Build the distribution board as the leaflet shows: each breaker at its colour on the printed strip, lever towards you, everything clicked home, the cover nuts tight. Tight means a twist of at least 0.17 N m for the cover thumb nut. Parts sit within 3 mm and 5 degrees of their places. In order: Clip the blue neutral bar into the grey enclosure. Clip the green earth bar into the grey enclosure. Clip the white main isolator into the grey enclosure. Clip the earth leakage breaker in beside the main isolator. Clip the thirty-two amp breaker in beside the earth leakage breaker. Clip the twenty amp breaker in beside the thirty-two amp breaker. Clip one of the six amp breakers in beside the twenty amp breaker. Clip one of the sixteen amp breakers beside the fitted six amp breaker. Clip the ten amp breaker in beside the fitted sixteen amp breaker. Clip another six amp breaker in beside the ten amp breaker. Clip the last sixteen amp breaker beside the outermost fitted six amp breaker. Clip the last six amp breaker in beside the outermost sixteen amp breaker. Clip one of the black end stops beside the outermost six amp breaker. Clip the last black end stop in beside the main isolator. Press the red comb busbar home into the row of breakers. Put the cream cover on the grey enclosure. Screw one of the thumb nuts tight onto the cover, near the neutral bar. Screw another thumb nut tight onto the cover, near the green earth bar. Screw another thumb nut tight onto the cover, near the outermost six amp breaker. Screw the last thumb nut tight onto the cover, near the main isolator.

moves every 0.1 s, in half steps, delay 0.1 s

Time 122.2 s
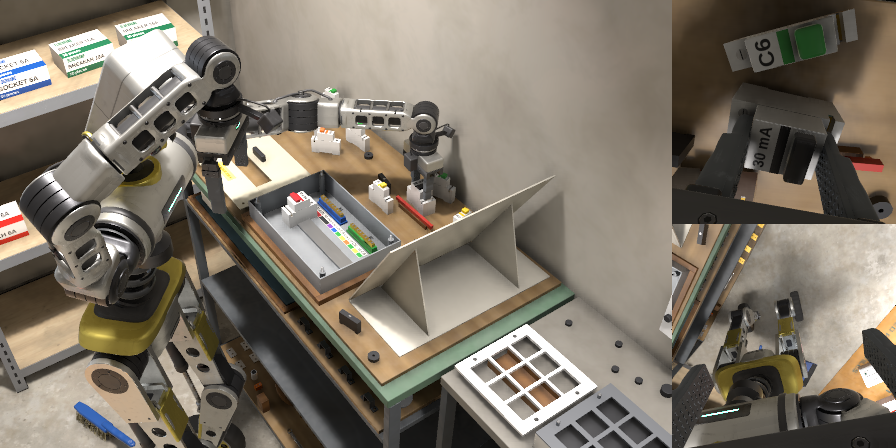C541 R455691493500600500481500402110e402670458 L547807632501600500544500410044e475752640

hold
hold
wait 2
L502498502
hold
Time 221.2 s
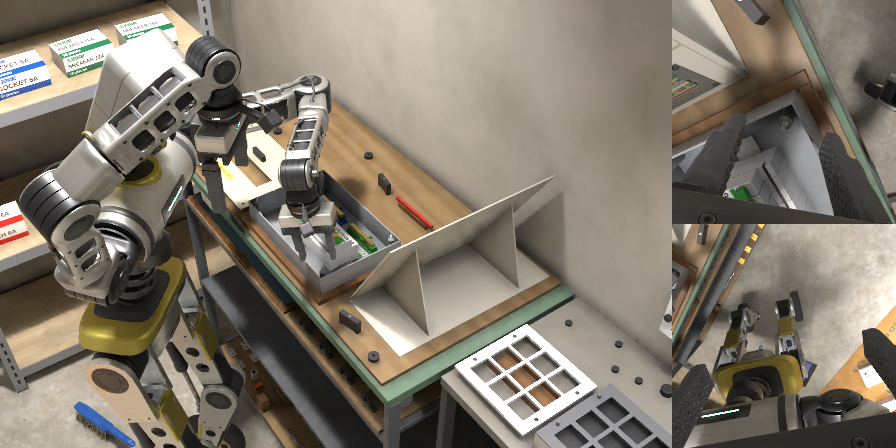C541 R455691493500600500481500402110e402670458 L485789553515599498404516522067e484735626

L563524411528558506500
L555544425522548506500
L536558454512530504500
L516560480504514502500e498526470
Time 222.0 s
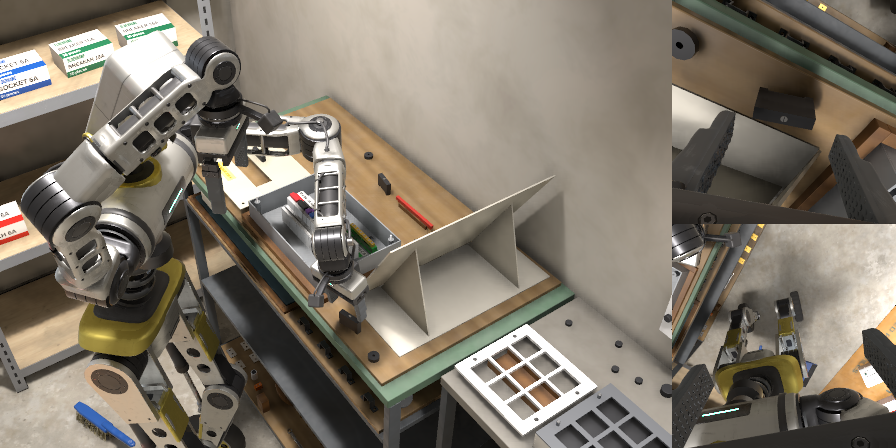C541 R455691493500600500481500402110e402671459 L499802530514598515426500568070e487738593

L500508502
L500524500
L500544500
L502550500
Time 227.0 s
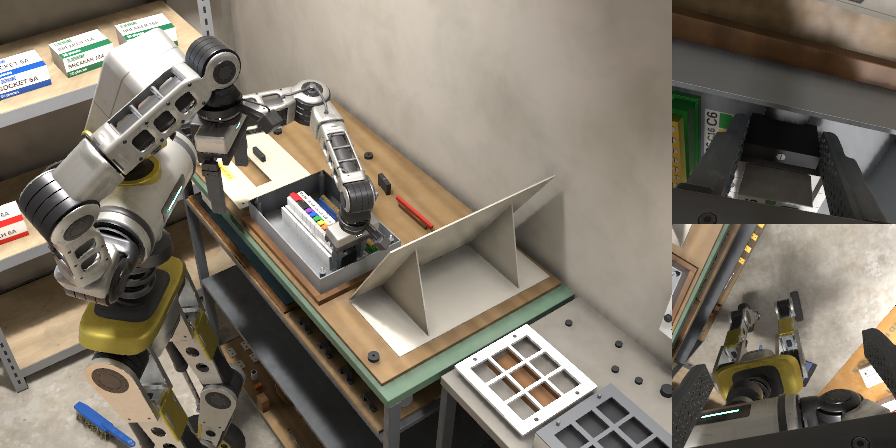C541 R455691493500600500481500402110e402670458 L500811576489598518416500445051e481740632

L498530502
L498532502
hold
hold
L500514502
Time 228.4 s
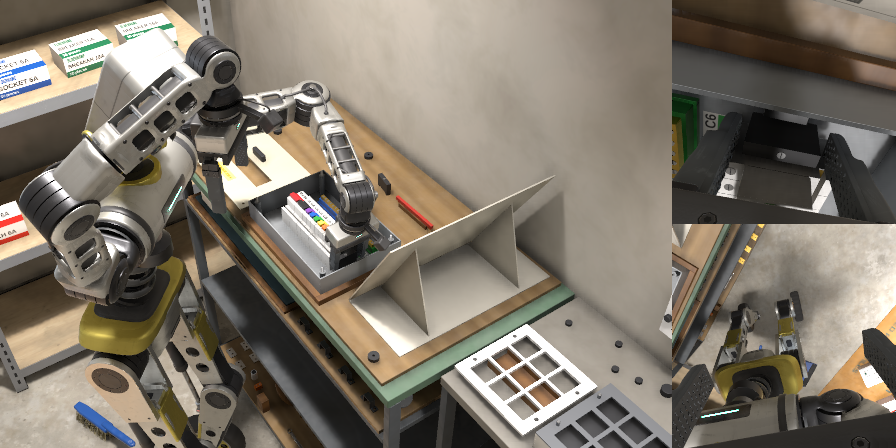C541 R455691493500600500481500402110e402670458 L500811576489598517416500446061e481741632

L500496500
L500474500
L502448502
L502426506500496500500
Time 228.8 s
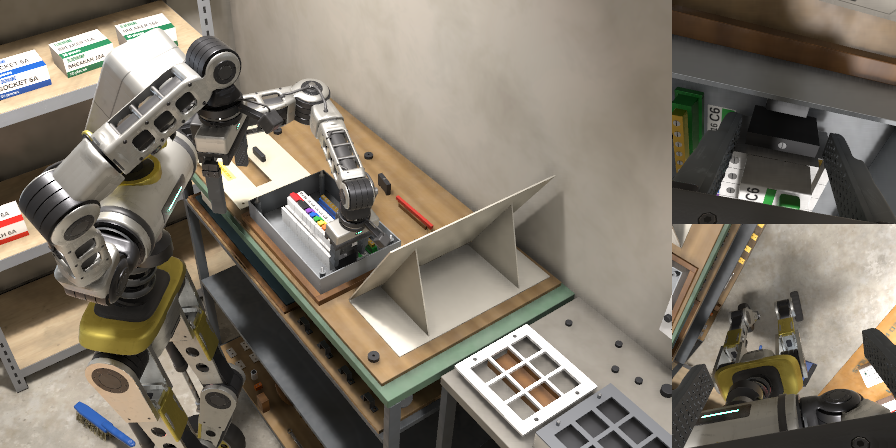C541 R455691493500600500481500402110e402670458 L500807576489598517416500446061e481740632

L506416518500488498509e490454518
L516430550500472494500e476464542
L525452582500458490500e459480566
L531478602498446488500e449494574
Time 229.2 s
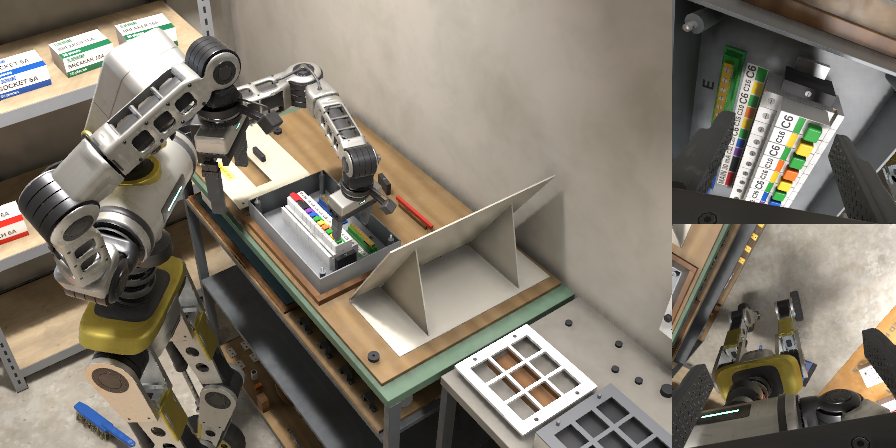C541 R455691493500600500481500402110e402670458 L502791584490598516425503434070e478732638

L535494610498440488500e445500571
L537500614498438488500
L537502614498438488500
L537500614498438488500
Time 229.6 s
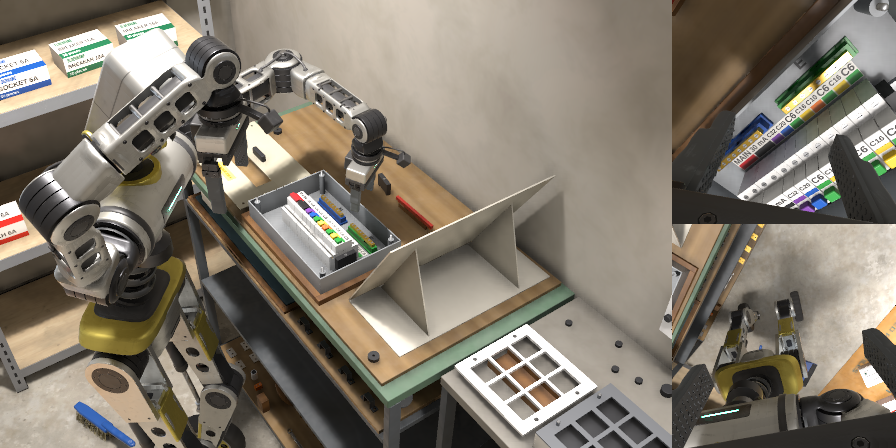C541 R455691493500600500481500402110e402670458 L510789608493599510462506408070e466731653

L537500614496438490500
L537504614494438492500
L535510612494440492500
L531528600496446494500
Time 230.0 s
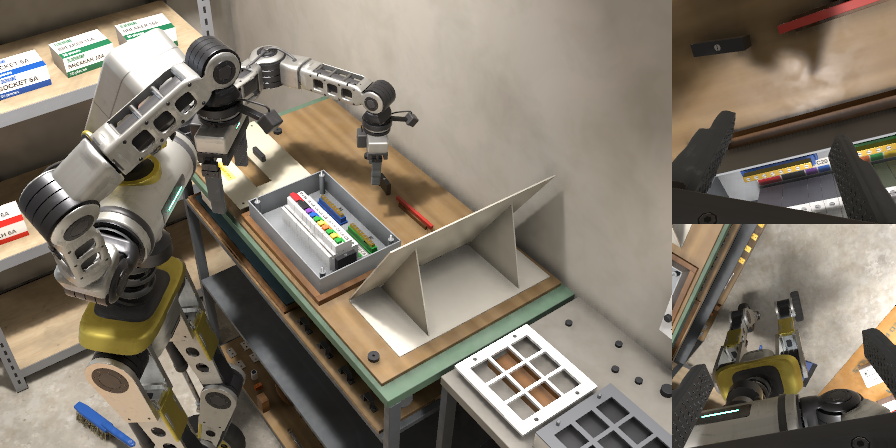C541 R455691493500600500481500402110e402670458 L518790633497600503509503401070e456734662

L527546584496454494500
L518556554498470496500
L508554526500486498500e504508500
L502534506e504500498
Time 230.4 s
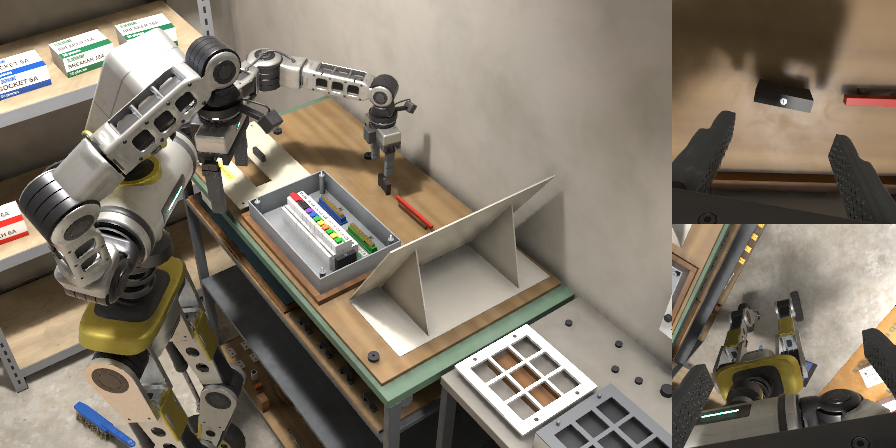C541 R455691494500600500481500402110e402670458 L523800648499600500538500408070e453736664

L502510500
hold
hold
L500526498
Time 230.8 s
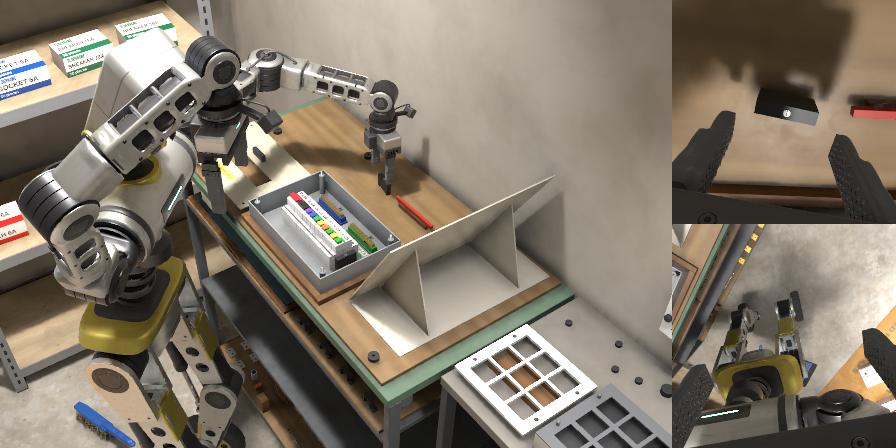C541 R455691493500600500481500402110e402670458 L523802649500600500539500408070e454736664

L500548498
L500552500
L500542500
L498526500
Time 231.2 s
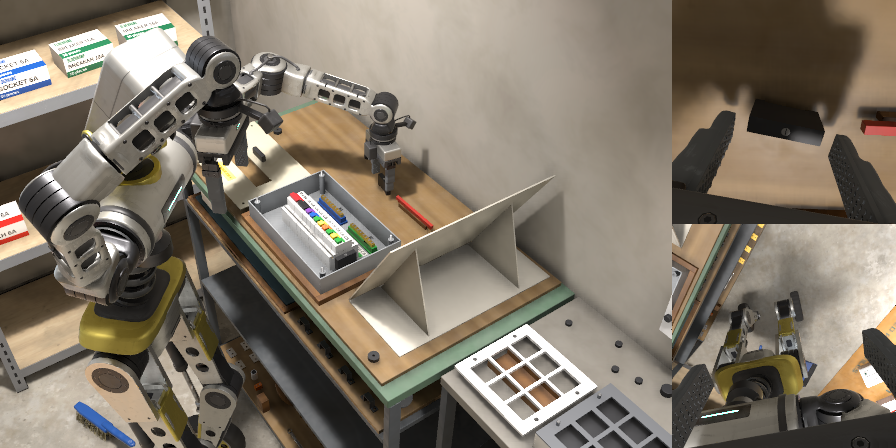C541 R455691493500600500481500402110e402670458 L523812649500600500538500408070e455739663

hold
hold
L502498500500500500491
hold
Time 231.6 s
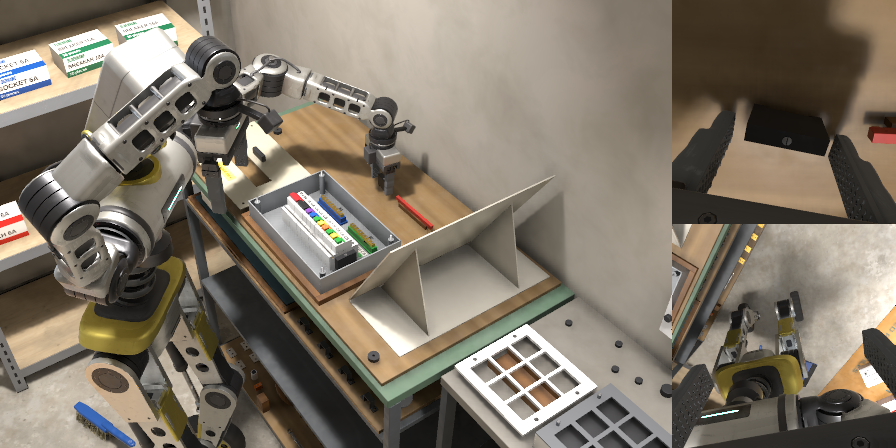C541 R455691493500600500481500402110e402670458 L523814649500600500538500408070e455739662

hold
hold
L500500500500500500460
L500500500500500500460
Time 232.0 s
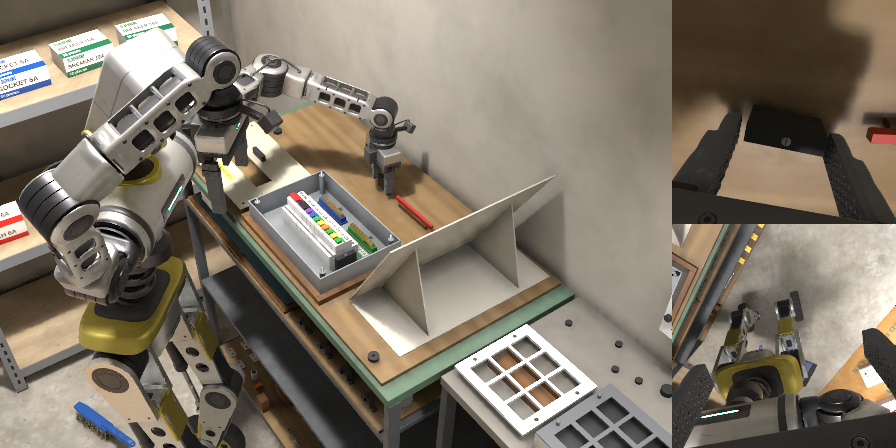C541 R455691493500600500481500402110e402670458 L523814649500600500538500408051e455739662

L500500500500500500490
L500500500500500500490
L500500500500500500490
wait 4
L500472500
L498442498
L492416498500504500500
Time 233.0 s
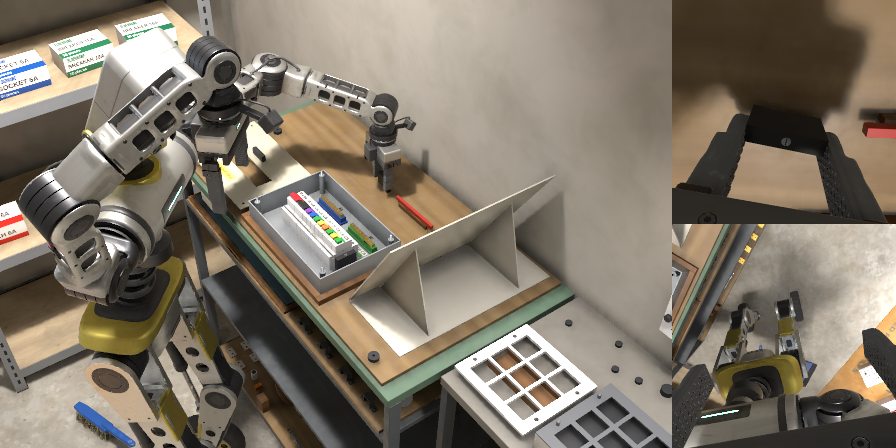C541 R455691494500600500481500402110e402670458 L523809649500600500538500408051e455739663

L484404494500512500500
L462408486500528500500
L436424477500544500500
L408450467500562502500
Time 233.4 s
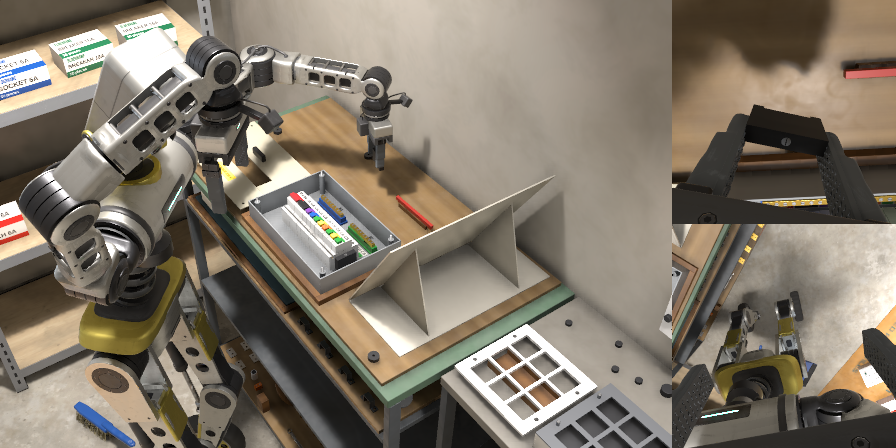C541 R455691493500600500481500402110e402670458 L517790646501600500524500403051e449735666

L392476461500576502500
L384492457500582502500
L382500455498582502500
L382504455498582502500e422514517
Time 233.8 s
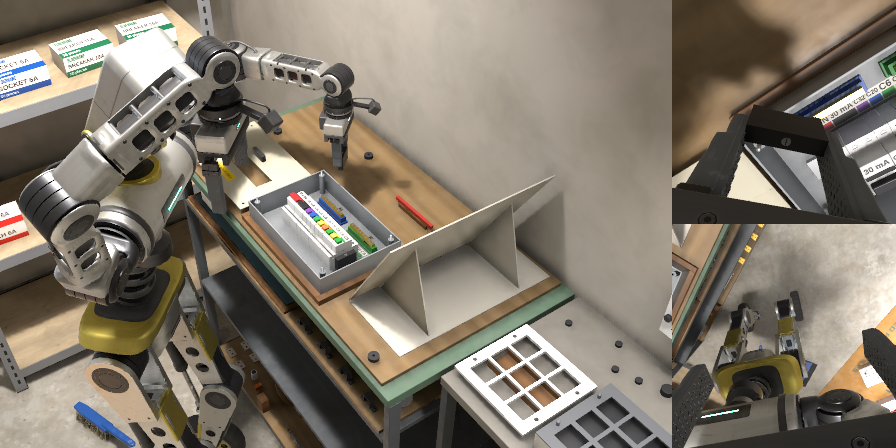C541 R455691493500600500481500402110e402670458 L494785638501600501468501405051e433735673

Re502504504 L384508457500580502500e424518511
L398526463500570502500e430516505
L420548469498556502500e444510501
L452570480498536502500
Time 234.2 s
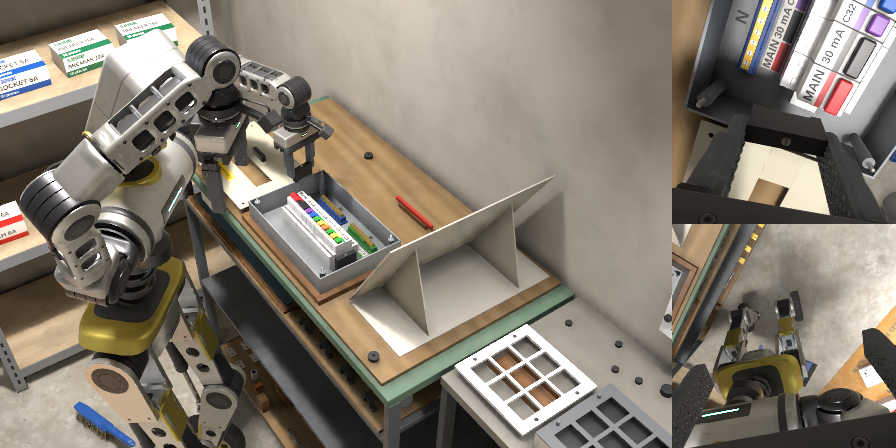C541 R455691493500600500481500402110e402670459 L471788630501600501423501436051e416738675

L478580492500516502500
L492576498500506502500
L498564498
L500536500
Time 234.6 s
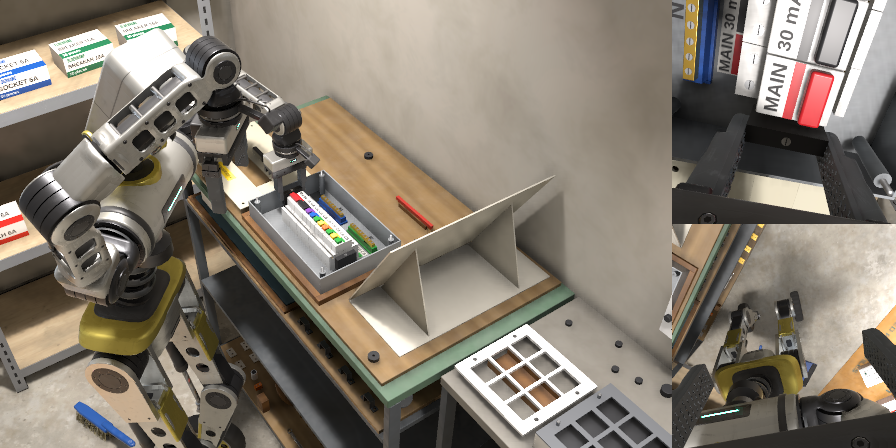C541 R455691493500600500481500402110e402670458 L466805628500600500416500446051e413738675

L500512500
L500500500
hold
L502500500
L504508494
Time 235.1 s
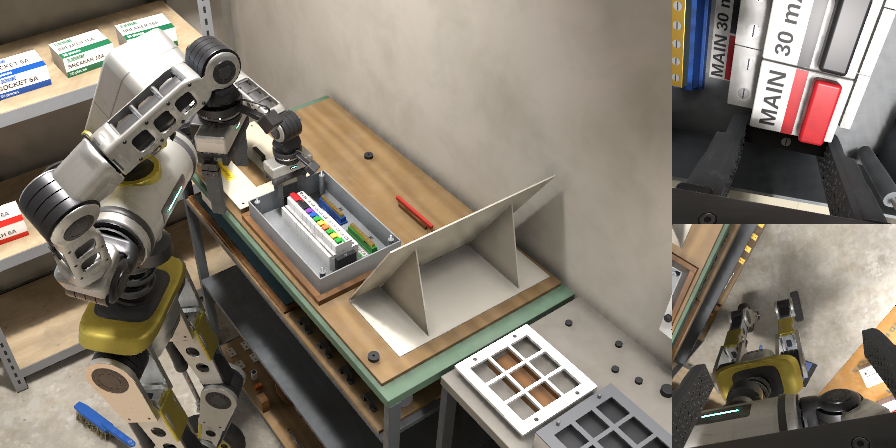C541 R455691493500600500481500402110e402670458 L466808628500600500416500446051e414737675

L506516490
L504520494
L502522498
L500524500
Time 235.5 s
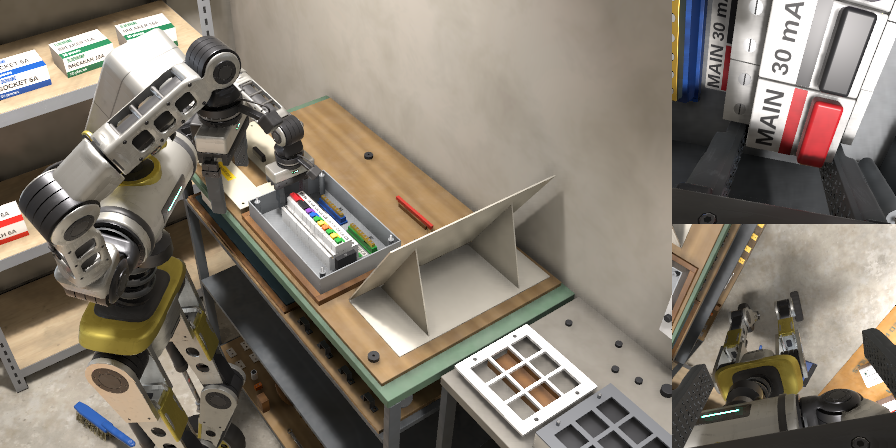C541 R455691493500600500481500402110e402670458 L467811627500600500416500446051e417737675

L500526500
L500528500
hold
hold
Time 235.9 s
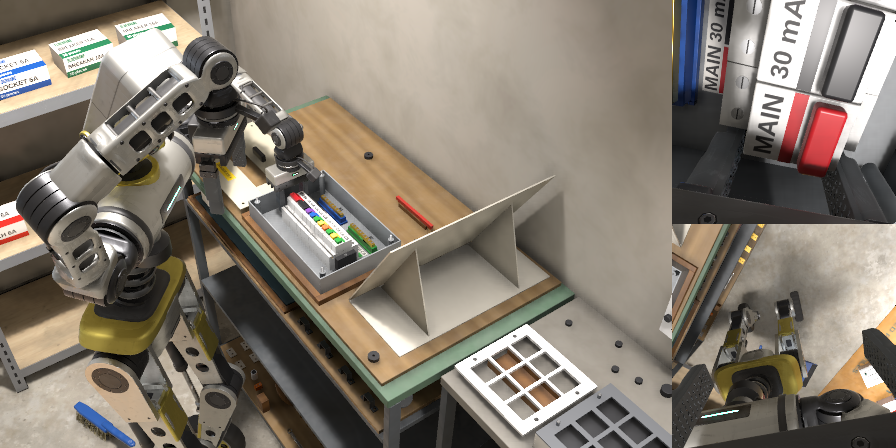C541 R454691493500600500481500402110e402670458 L467812627500600500416500446051e418737675

hold
L500512500
L500500500
L500496500
hold
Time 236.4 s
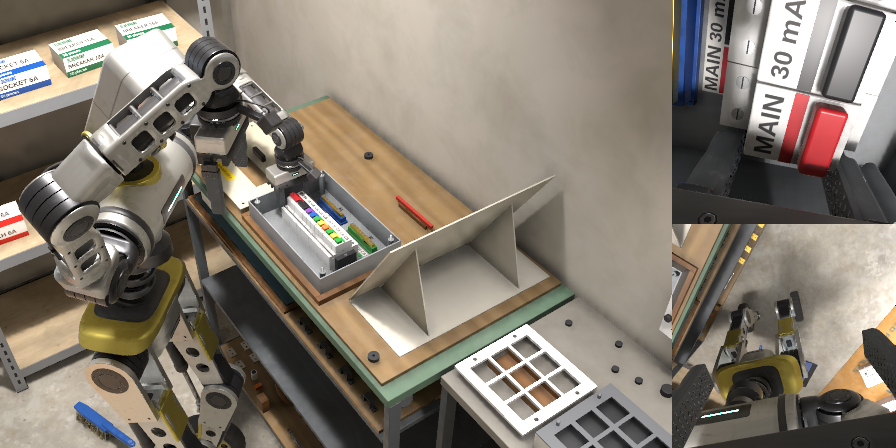C541 R455691493500600500481500402110e402670458 L467812627500600500416500446051e417737675

hold
hold
L500496500500500500510
hold
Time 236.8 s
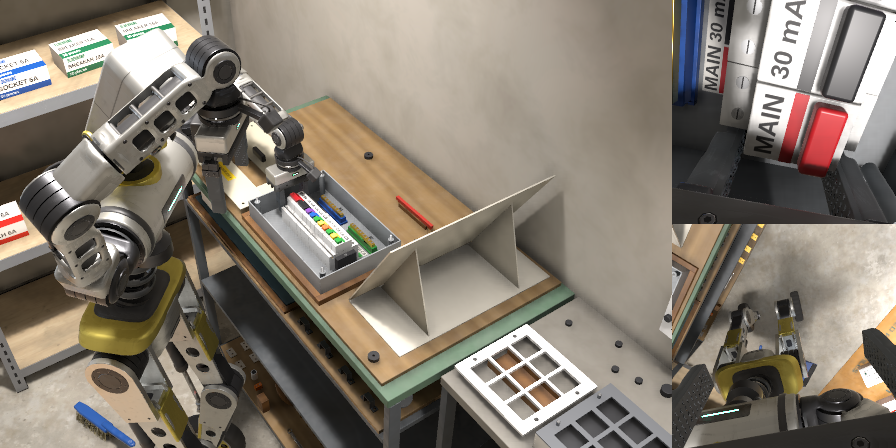C541 R455691494500600500481500402110e402670458 L467812627500600500416500446051e417737675

hold
hold
L500496500
L500474500
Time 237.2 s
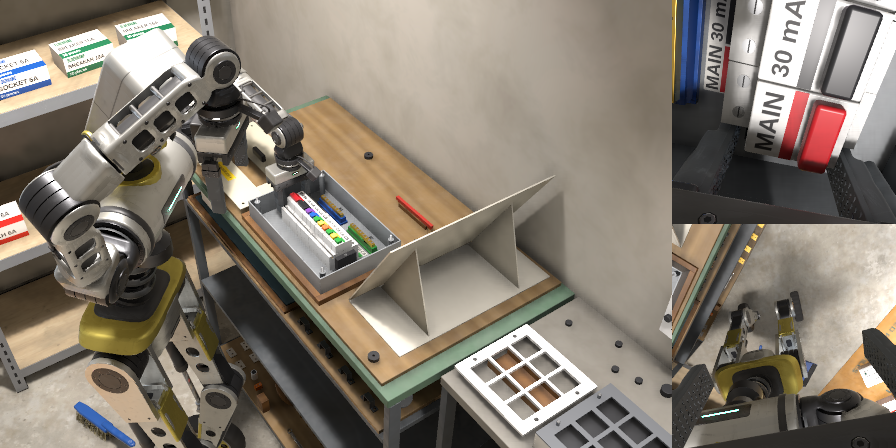C541 R455691493500600500481500402110e402670458 L467811627500600500416500446061e417737675

L502446498e484508500
L510426496
L526422494500500500465
L564446487
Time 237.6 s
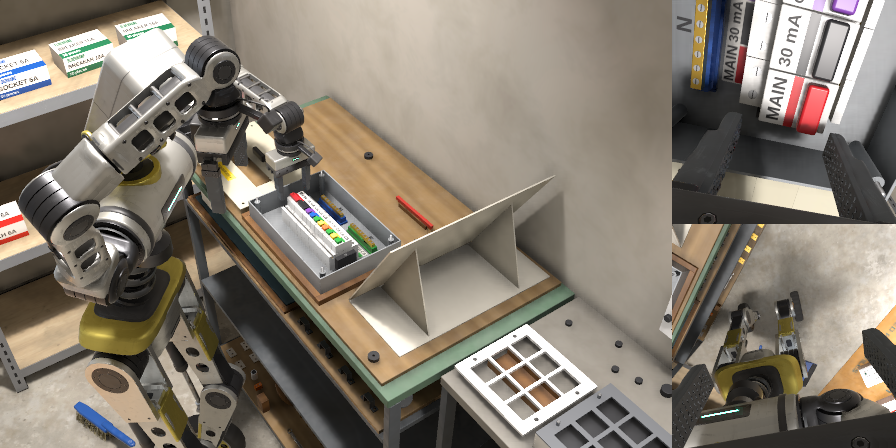C541 R455691493500600500481500402110e402670458 L468798626500600500416500446061e415738675

L602474477
L620492473
L624500473
L624502473
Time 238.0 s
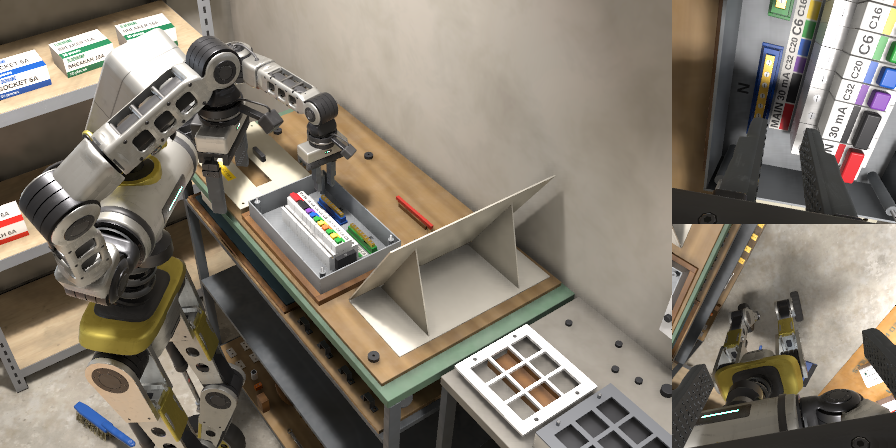C541 R455691493500600500481500402110e402670458 L490793621500600500416500446026e435736672

L622502471e600486447
L622500471e595484439
L624500473e587490433
L624504475e585498423
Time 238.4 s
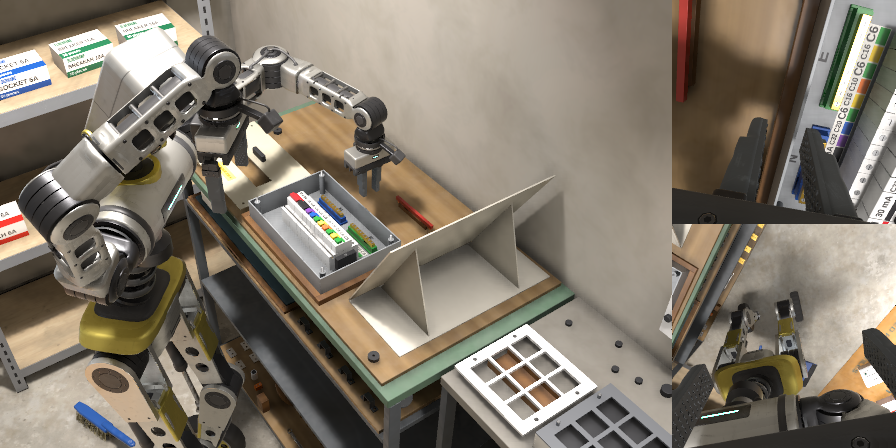C541 R455691493500600500481500402110e402670458 L517793615499600500416500446026e458733661

L622506475e581500413
L614516475
L604528479
L574542485
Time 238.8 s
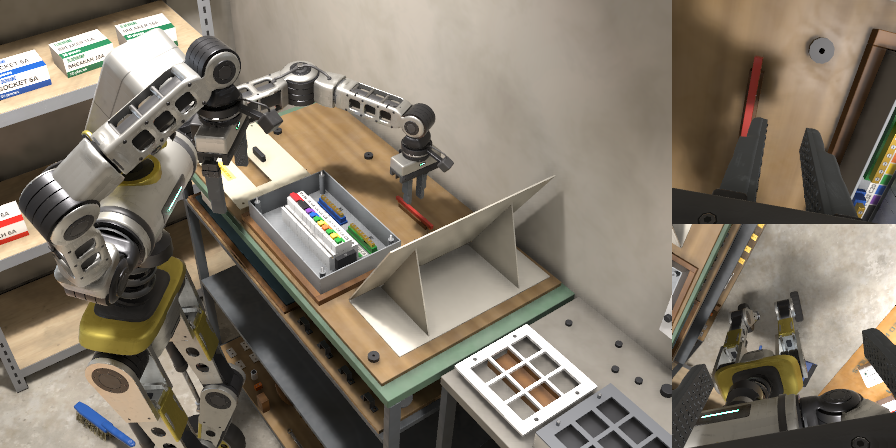C541 R455691493500600500481500402110e402670458 L542795609499600500416499446026e475733642

L542552494
L520538500
hold
hold
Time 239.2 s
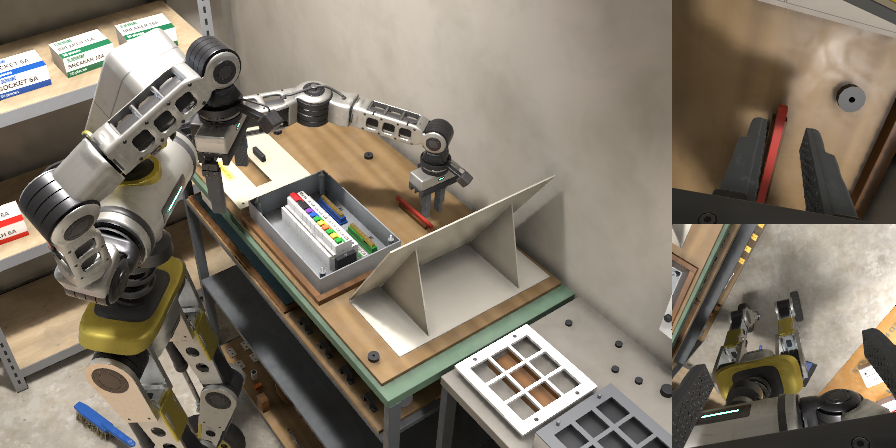C541 R455691494500600500481500402110e402670458 L551803607500600500416500446026e482739629

hold
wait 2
L500502502
hold
hold
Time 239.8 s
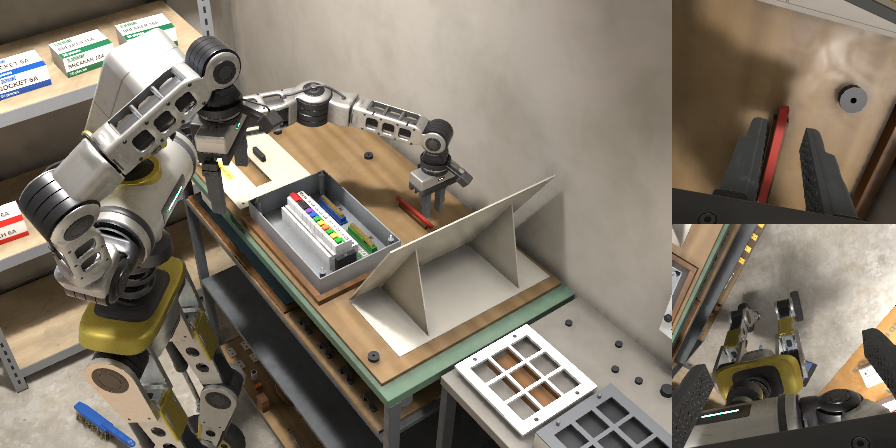C541 R455691493500600500481500402110e402670458 L551803608500600500416500446026e482739629

hold
L500524502500498500500
L500548502
L500554500
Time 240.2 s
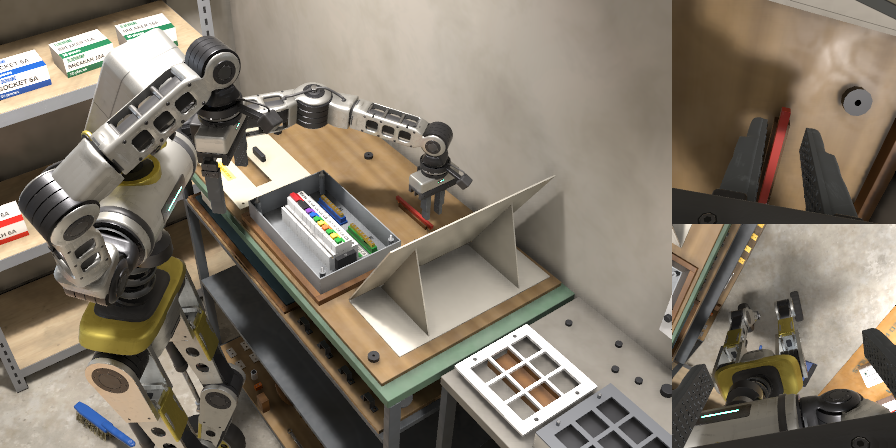C541 R455691493500600500481500402110e402670458 L551807608500600500417500445026e482740629

L500544498
L500526498
hold
hold
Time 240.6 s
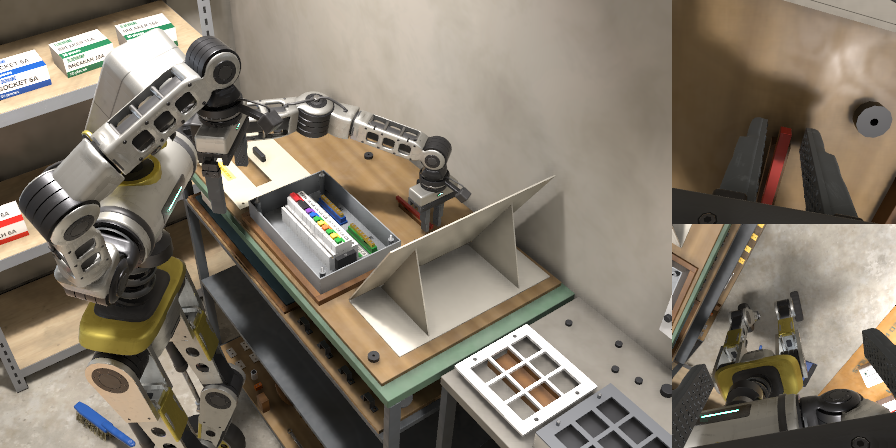C541 R455691493500600500481500402110e402670458 L551815608500600500417500445026e483745627

L500500500500500500491
hold
hold
hold
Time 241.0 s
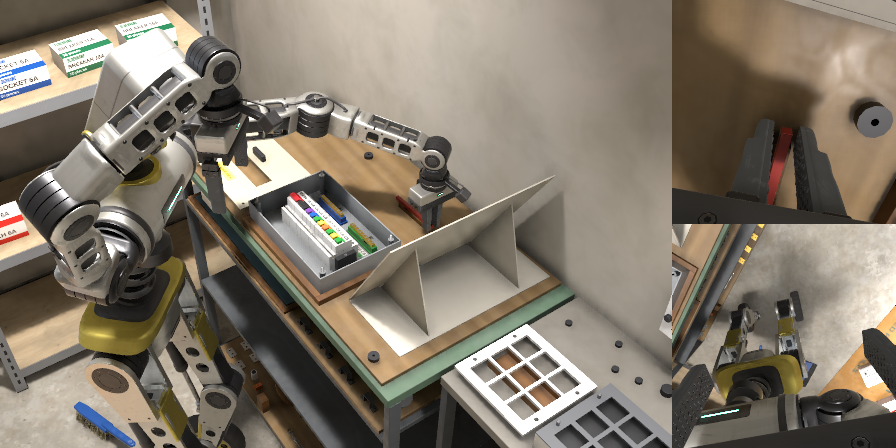C541 R455691493500600500481500402110e402670458 L551815608500600500417500445017e483745627

L500500500500500500483
hold
hold
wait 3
L500472500
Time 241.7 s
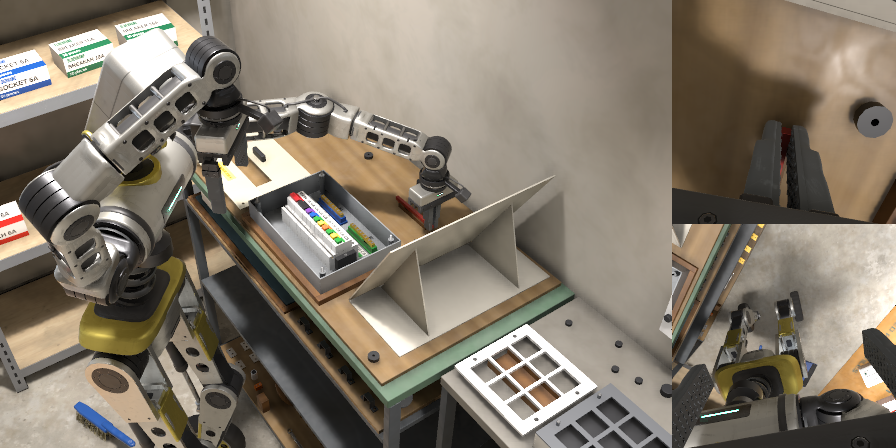C541 R455691493500600500481500402110e402670458 L551815608500600500417500445007e483745627

L498440498e498464514
L486416492e494450526
L470410480
L444424465
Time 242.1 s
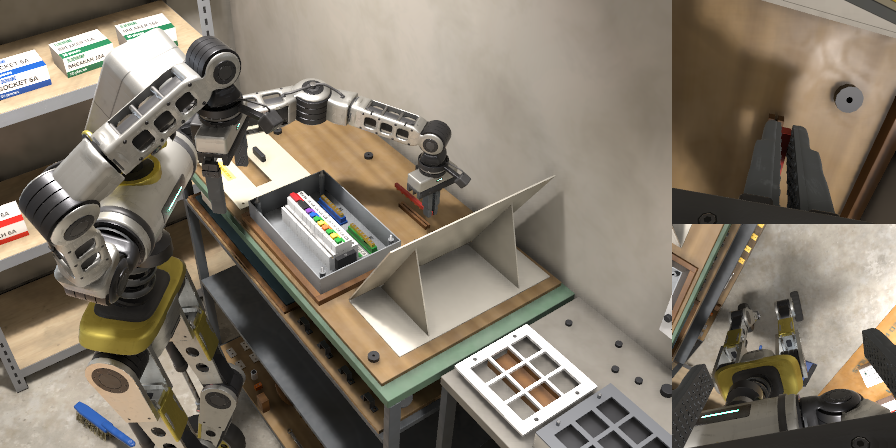C541 R455691493500600500481500402110e402670458 L549801607501600500417501445007e482738630

L420444449
L403470439
L397488433
L395498431e484490522
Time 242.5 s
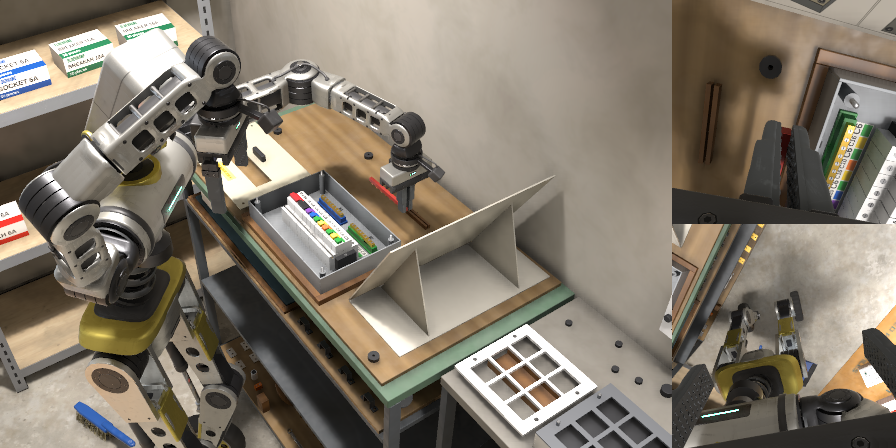C541 R455691493500600500481500402110e402670458 L531791595501600501417501445007e476732641

L395502431498500502500e492488510
L395502431
L395504431
L403512435
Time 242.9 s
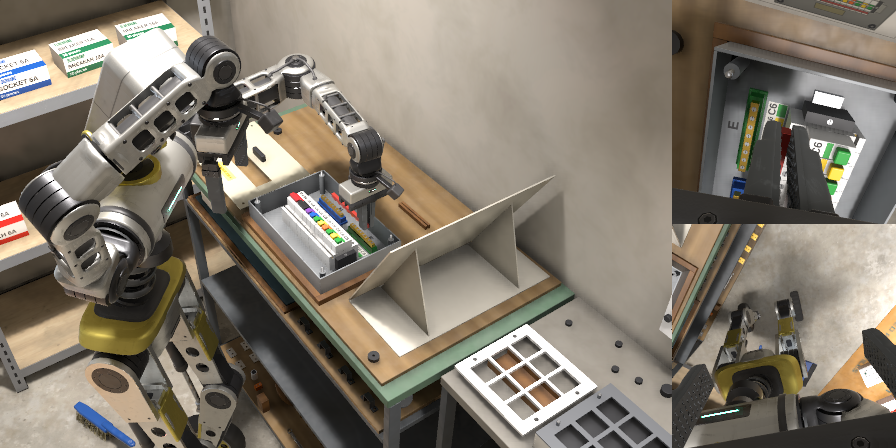C541 R455691493500600500481500402110e402670458 L508790580501600500417501445007e474730644

L419524445
L452542466
L482554488
L498538498
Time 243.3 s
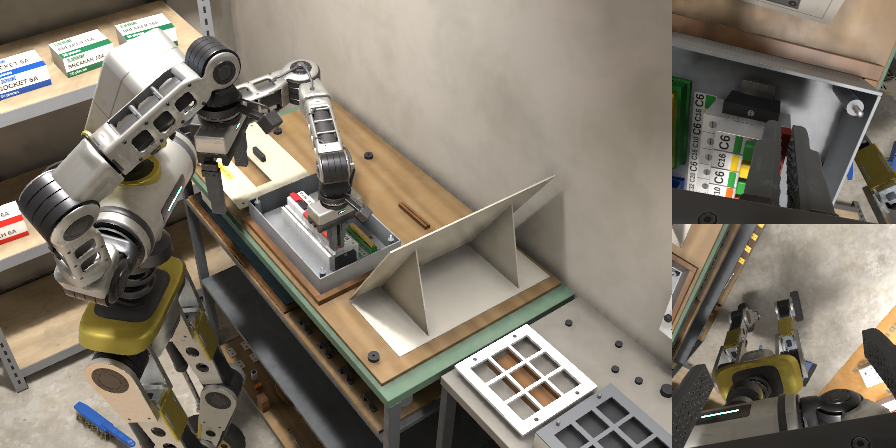C541 R455691493500600500481500402110e402670458 L494797571500600500417500445007e476732641

hold
hold
L500500500
hold
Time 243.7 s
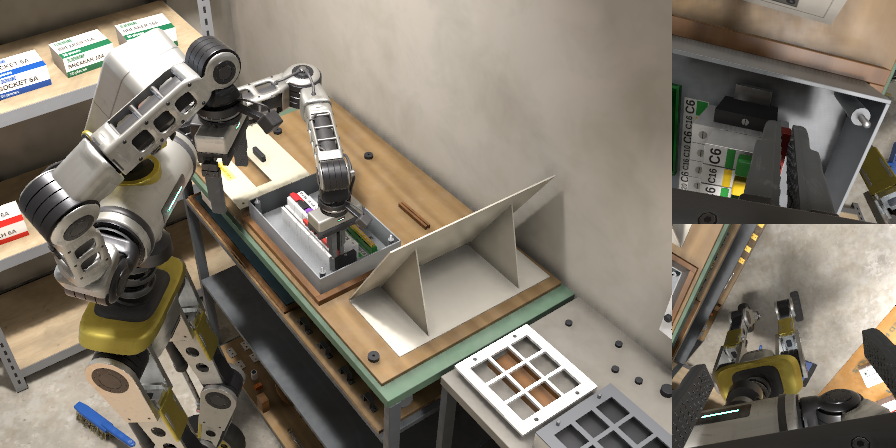C541 R455691493500600500481500402110e402670458 L494800571500600500417500445007e476734640

L498506504
L496512506502502500500
L496520504
L498522502
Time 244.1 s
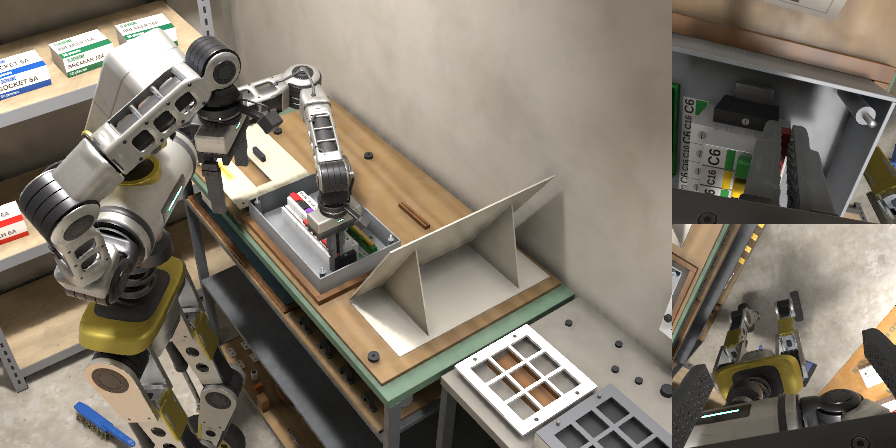C541 R455691493500600500481500402110e402670458 L493802572500600500416500446007e476735641

L500514500
hold
L500500500
hold
L500500500500500500510
L500500500500500500509
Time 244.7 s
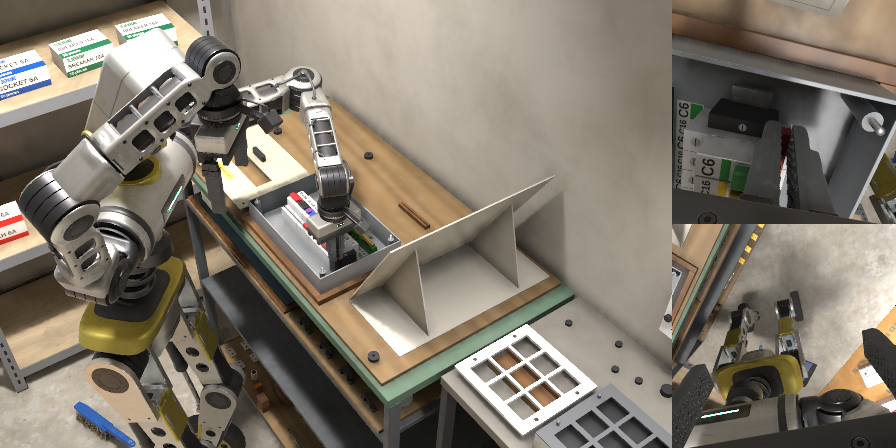C541 R455691493500600500481500402110e402670458 L493805572500600500416500446007e476736640

hold
hold
L500500498
L506500490
L512500482
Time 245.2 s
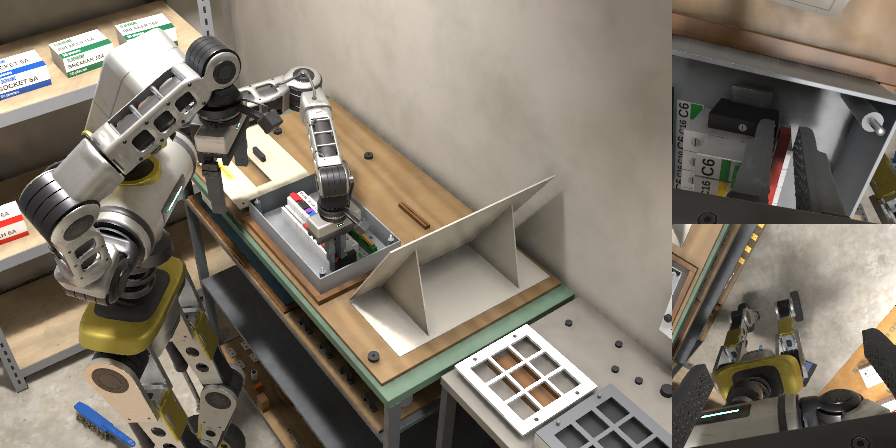C541 R455691493500600500481500402110e402670458 L493805572500600500416500446016e476736640

L516500478498500502500
L514500476e514496478
L498500480e508492484
L482498484
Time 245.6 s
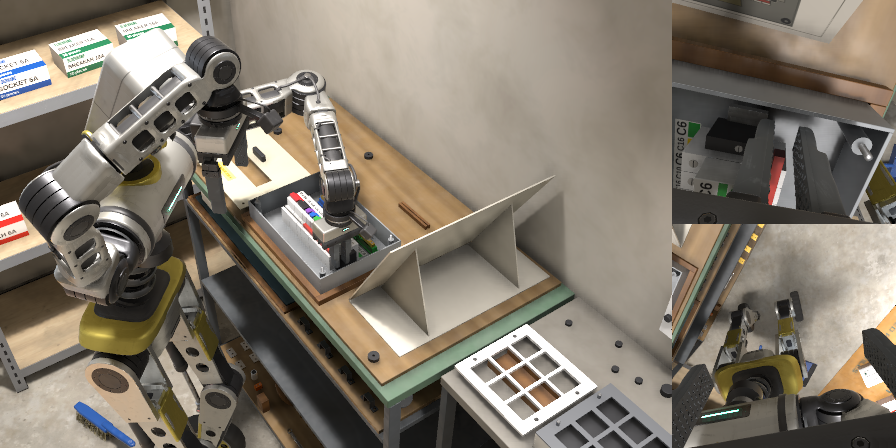C541 R455691493500600500481500402110e402670458 L496805567499600500416499446016e479736636

L482498498
L486500510
L488500518
L488500520
